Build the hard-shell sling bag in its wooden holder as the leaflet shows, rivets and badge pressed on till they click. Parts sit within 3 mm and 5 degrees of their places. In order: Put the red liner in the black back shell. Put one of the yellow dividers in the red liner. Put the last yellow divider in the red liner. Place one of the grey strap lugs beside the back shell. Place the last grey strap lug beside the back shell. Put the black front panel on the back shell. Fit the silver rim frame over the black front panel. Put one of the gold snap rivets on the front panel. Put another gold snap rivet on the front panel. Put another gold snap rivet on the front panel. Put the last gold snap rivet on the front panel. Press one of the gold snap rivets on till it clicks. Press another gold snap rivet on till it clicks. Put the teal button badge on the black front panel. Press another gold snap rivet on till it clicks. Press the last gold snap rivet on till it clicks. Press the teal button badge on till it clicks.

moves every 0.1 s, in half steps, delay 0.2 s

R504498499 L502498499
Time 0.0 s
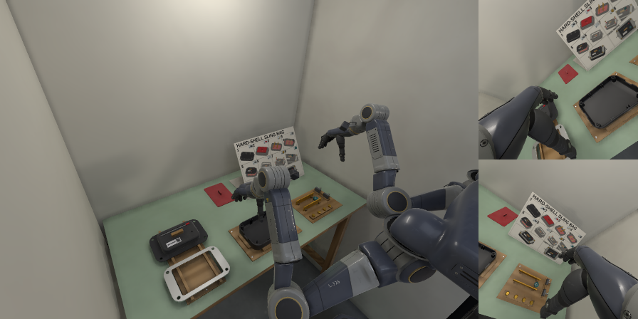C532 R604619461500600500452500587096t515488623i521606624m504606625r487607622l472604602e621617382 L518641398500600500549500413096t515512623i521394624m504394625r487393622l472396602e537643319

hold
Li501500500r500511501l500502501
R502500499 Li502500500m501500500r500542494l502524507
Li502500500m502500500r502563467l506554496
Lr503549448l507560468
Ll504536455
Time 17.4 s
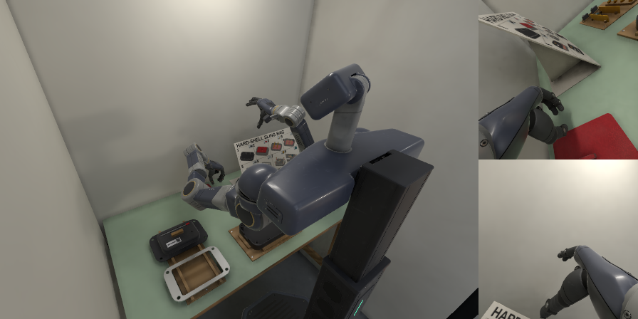C532 R523600509457571556460430558096t515488623i524605624m506606625r490540567l478539560e595647482 L478688496500600500420500440026t515474625i524433625m506433625r490460566l478461560e470637408

R500516498e500520500
R502512499e500514498
R503506497
hold
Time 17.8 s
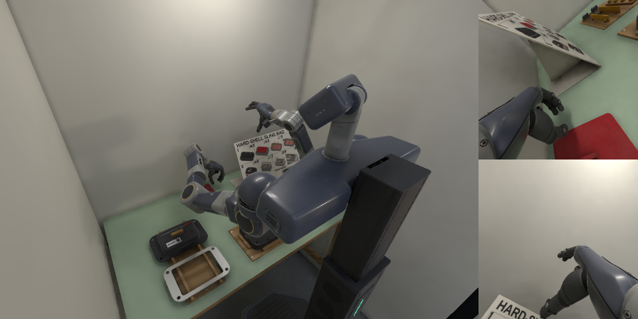C532 R523605509457571556460430558096t515488623i524605624m506606625r490540567l478539560e594652483 L478688496500600500420500440026t515474625i524433625m506433625r490460566l478461560e469640408

hold
R500500498
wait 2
L486500482
L467502465500502500500
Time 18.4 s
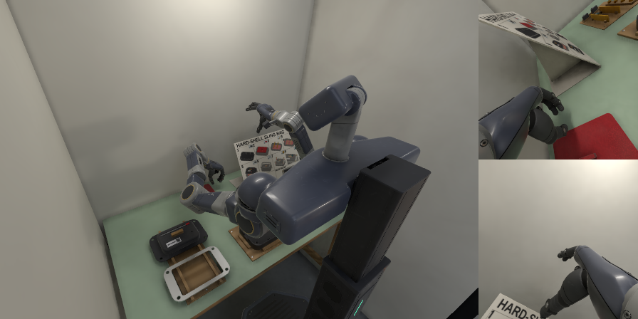C532 R523605509457571556460430558096t515488623i524605624m506606625r490540567l478539560e595653482 L478688496500600500420500440026t515474625i524433625m506433625r490460566l478461560e469641408

L451502453
L450502451500502500500
L460500462
L475500476498502500500
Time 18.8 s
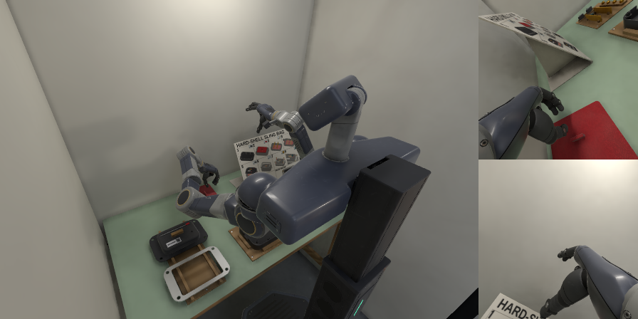C532 R523605509457571556460430558096t515488623i524605624m506606625r490540567l478539560e595653482 L470688489500600500420500440026t515474625i524433625m506433625r490460566l478461560e466642403

L487500485
L494498492
L497498495
hold
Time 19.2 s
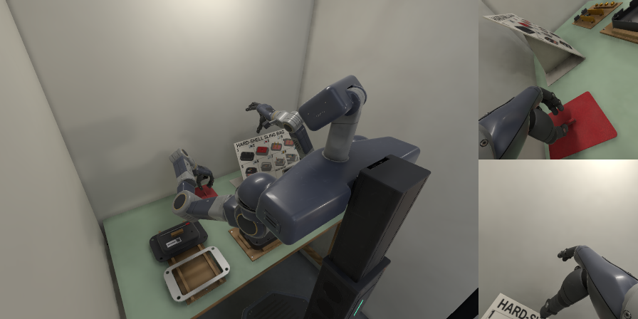C532 R523605509457571556460430558096t515488623i524605624m506606625r490540567l478539560e595653482 L464688485500600499419500441026t515474625i524433625m506433625r490460566l478461560e464643400

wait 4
L503498497
hold
L503498497
hold
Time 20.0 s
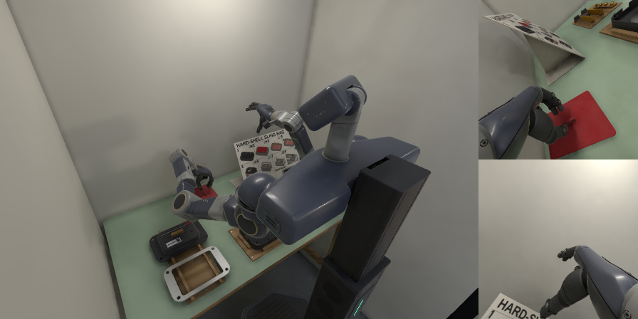C532 R523605509457571556460430558096t515488623i524605624m506606625r490540567l478539560e595653482 L464688484500600499419500441026t515474625i524433625m506433625r490460566l478461560e463643399

hold
L502516499
L504534499502502500500
L502542499
L500540498
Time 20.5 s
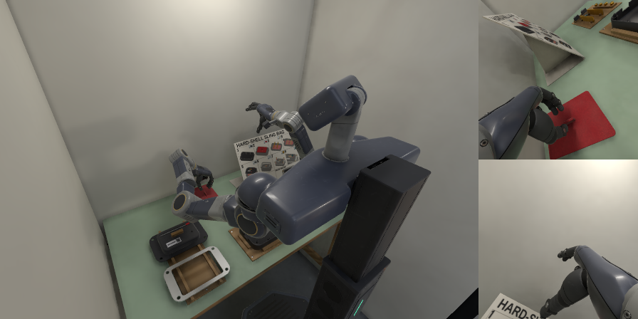C532 R523605509457571556460430558096t515488623i524605624m506606625r490540567l478539560e595653482 L464690484500600499419500441026t515474625i524433625m506433625r490460566l478461560e464644399

L502528499
L502514499
L502504499
hold
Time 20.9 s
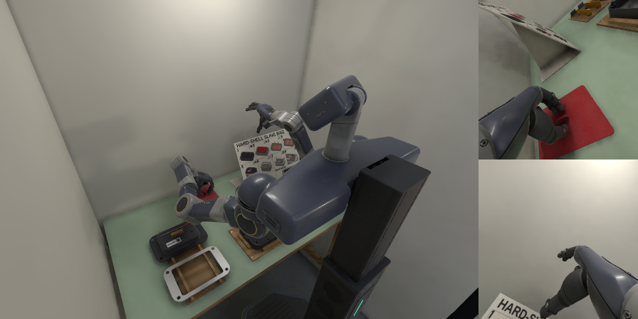C532 R523605509458571556460430558096t515488623i524605624m506606625r490540567l478539560e595653482 L464698484500600500418500442026t515474625i524433625m506433625r490460566l478461560e466647400

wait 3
Lt500494500i500505500m500505500
hold
Lt500494500i500505500m500505500
Lt500495500i500505500m501505500
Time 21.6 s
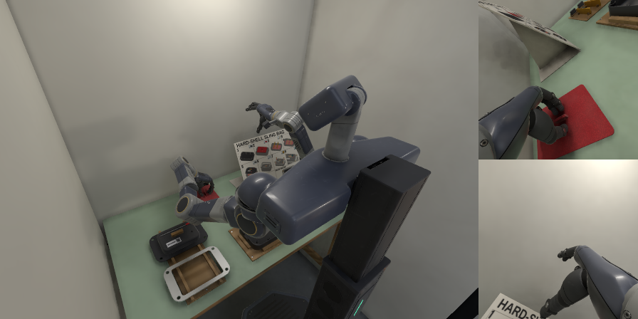C532 R523605509457571556460430558096t515488623i524605624m506606625r490540567l478539560e595653482 L465699484500600500419500442021t515471625i524435625m506436625r490460566l478461560e466647400

Lt500495500i500505500m501505500
Lt500495500i500505500m500505500
Lt500495500i500505500m500506500
Lt500495500i500506500m500506500
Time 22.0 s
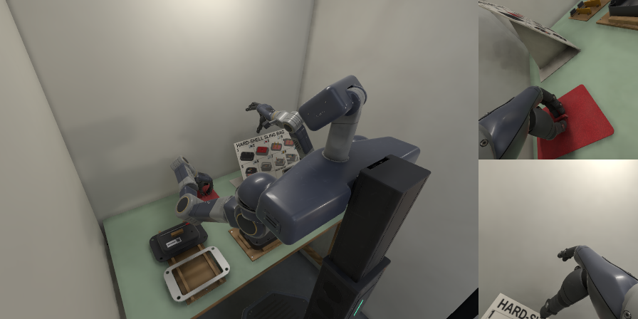C532 R523605509457571556460430558096t515488623i524605624m506606625r490540567l478539560e595653482 L465699484500600500419500442010t515466625i524441626m507441626r490460566l478461560e466647400

Lt500499499i500506499m500501499
Lt500493498i499502499m499503498
Lt501487495i498503498m499505497r500500497l500500498
Lt502482494i498504498m499507497l501500497
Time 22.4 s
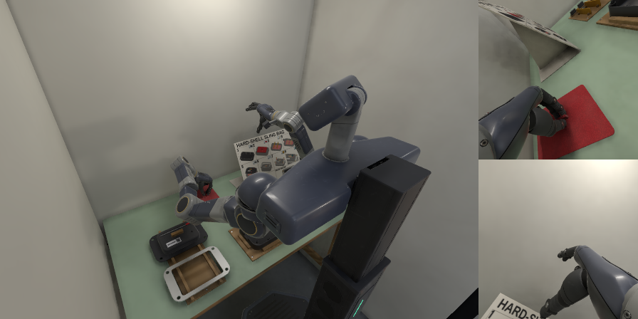C532 R523605509457571556460430558096t515488623i524605624m506606625r490540567l478539560e595653482 L465699484500600500418500442003t515464625i525446626m507445626r490460566l478461560e466647400

L500492498t502484494i499506497r500500497
L500480498i499507497m500508496r500500497l501499497
L500466498r500500497e490484500
L502456499t501486495r500500497l500500498e488480499
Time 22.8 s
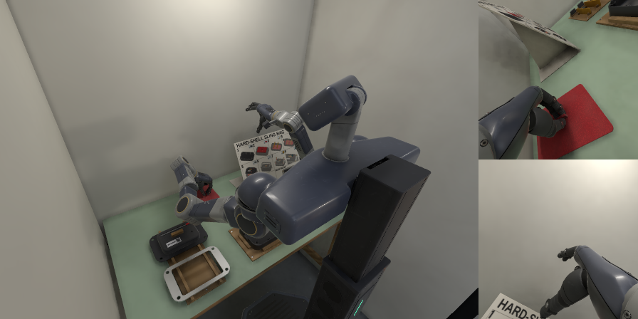C532 R523605509458571556460430558096t515488623i524605624m506606625r490540567l478539560e595653482 L465698484500600500418500442001t515462624i524445625m506445626r490460563l479461557e466647400

L501440496r500500497l500500498e487476501
L500420498e486470505
L502422499r500499498l500499498e488470507
L502442499e492474506
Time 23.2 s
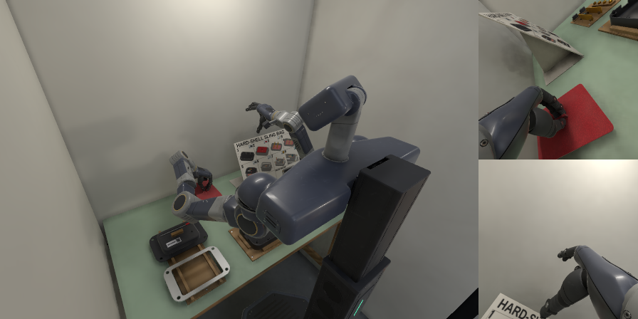C532 R523605509457571556460430558096t515488623i524605624m506606625r490540567l478539560e595653482 L464689484500600500419500442001t516462624i524446625m507445625r490460559l479460554e463643399

L500464498
L500480498r499499499l500499499
L502490499
L502496499
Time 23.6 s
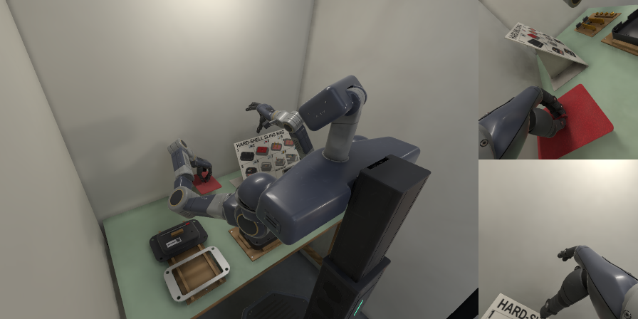C532 R523605509457571556460430558096t515488623i524605624m506606625r490540567l478539560e595653482 L464676484500600500419500442001t516462624i524446625m507445625r491459557l479459552e461638399

Lr500498499
hold
hold
B497500500
B488500500
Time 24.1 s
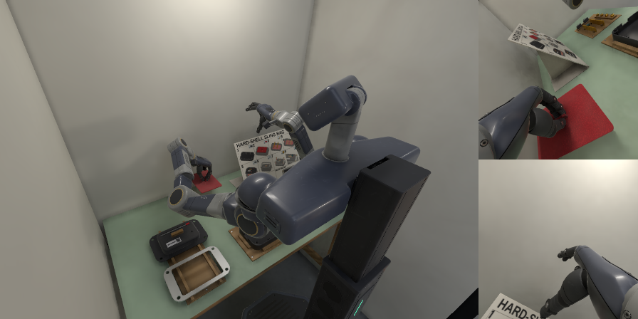C532 R523605509457571556460430558096t515488623i524605624m506606625r490540567l478539560e595653482 L464675484500600500419500442001t516462624i524446625m507445625r490457556l478458551e461638400

B476500500
B464500500
B453500501
B445499501
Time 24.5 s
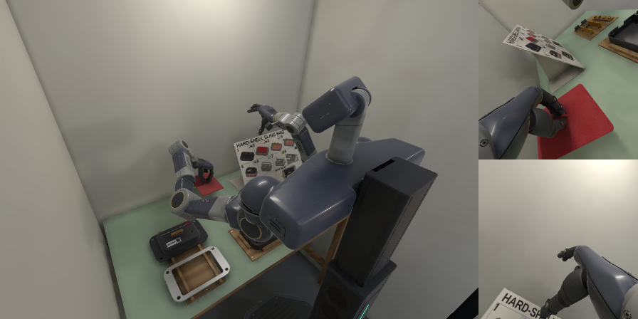C532 R527606504458571556460430559096t515488623i524605624m506606625r490540567l478539560e597653478 L468675479500600500419500442001t516462624i524446625m507445625r490457556l478458551e464638395

B439499501
B437500500
B438500500
B441500501
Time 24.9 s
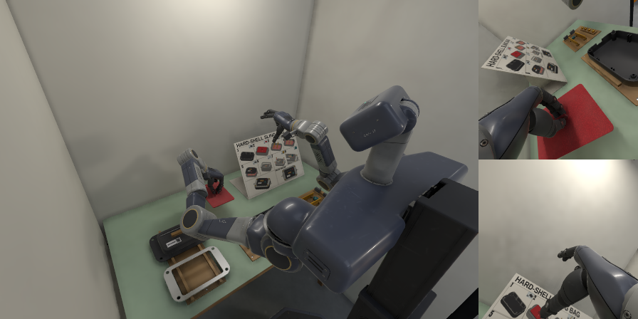C532 R541605483457571556460429558096t515488623i524605624m506606625r490540567l478539560e610653459 L482675458500600500419500442001t516462624i524446625m507445625r490457556l478458551e477638376

B446500501
B455500501
B465500500
B477500500
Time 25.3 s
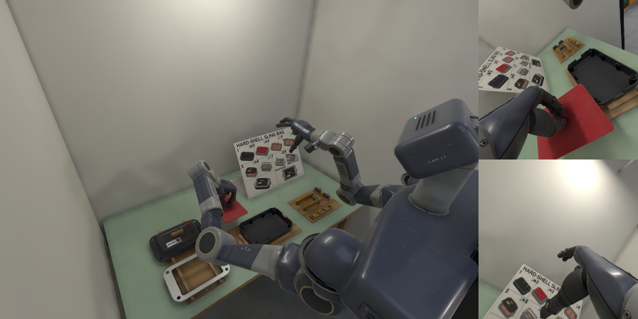C532 R557605460457571556460429558096t515488623i524605624m506606625r490540567l478539560e628653434 L498674435500600500419500442001t516462624i524446625m507445625r490457556l478458551e494637351

B489500500
hold
hold
hold
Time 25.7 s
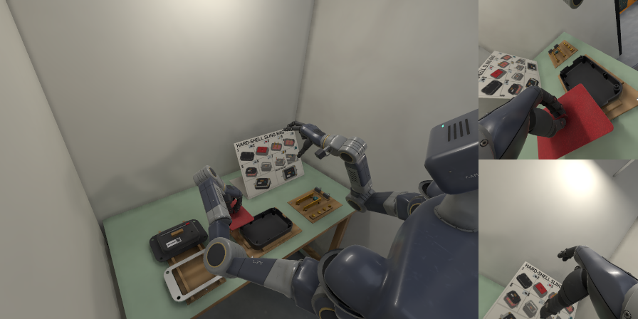C532 R560605455457571556459429558096t515488623i524605624m506606625r490540567l478539560e631653429 L501675430500600500419500442001t516462624i524446625m507445625r490457556l478458551e498637346

hold
hold
hold
hold
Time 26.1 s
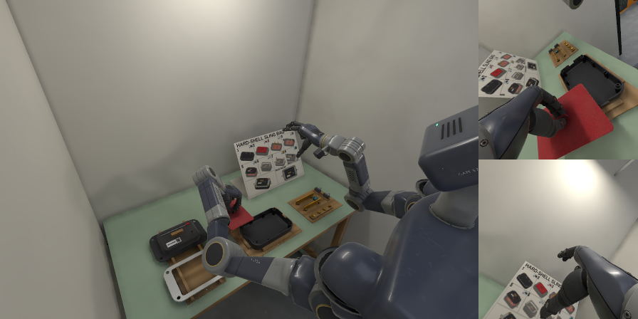C532 R560605455457571556459430558096t515488623i524605624m506606625r490540567l478539560e631653429 L501675430500600500419500442001t516462624i524446625m507445625r490457556l478458551e498638345

hold
hold
hold
R503492497 L503492497
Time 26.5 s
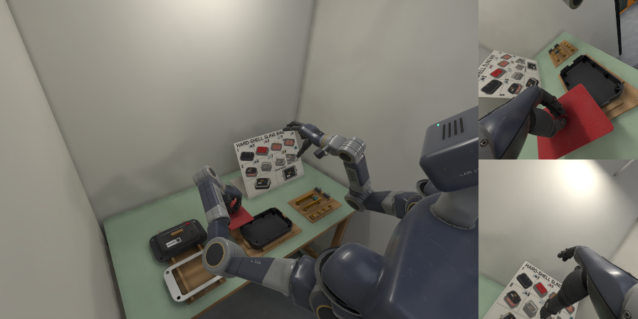C532 R560605455457571556459430558096t515488623i524605624m506606625r490540567l478539560e631653429 L501675430500600500419500442001t516462624i524446625m507445625r490457556l478458551e498638345

R502482499e500484500 L501482496e501482504
R500468498e502470499 L500468498e501466504
R502456499e500460498 L502456499e501456504
R503448497e495452503 L502448499e501454504
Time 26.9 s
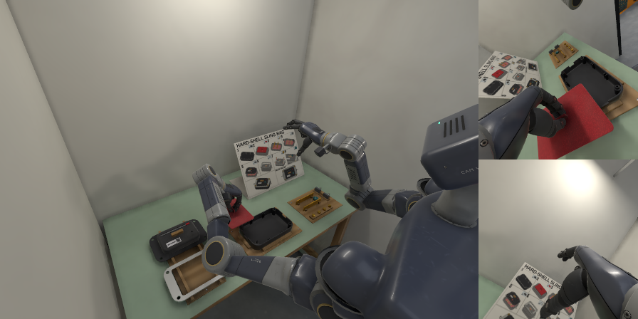C532 R560603455457571556459430558096t515488623i524605624m506606625r490540567l478539560e631651429 L501672430500600500419500442001t516462624i524446625m507445625r490457556l478458551e498636345

R503450497e495452503 L502450499e501454506
R500456498e500458500 L502456499e501456504
R500458498e500458500 L500456498e501456504
R502460499e500462498 L500460498e501458504
